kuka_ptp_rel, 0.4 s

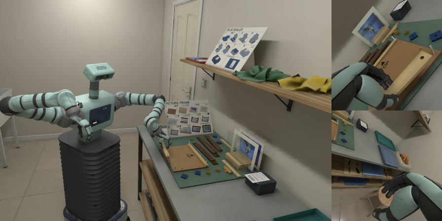R joints 65 120 -31 123 128 -79 57, 408 -358 1153, 0 0 -100, 100 3 0, 33, tips 13 17 105, 20 62 105, 6 62 105. L joints 98 45 -87 98 101 -116 158, 555 136 934, -1 1 -100, -71 -71 0, 19, tips 14 -23 105, 20 -54 105, 6 -55 105. Torso joints 218. Base. Camera 1226 -963 1635, -50 80 -33, 84 54 5

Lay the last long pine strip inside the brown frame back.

R: PTP_REL {A1 0.07, A2 0.13, A3 0.08, A4 0.15, A5 0.09, A6 -0.03, A7 0.11}
R: GRIP(32.6)
L: PTP_REL {A1 -0.67, A2 -8.43, A3 1.38, A4 -18.98, A5 -1.69, A6 2.20, A7 -7.16}
L: GRIP(4.3)
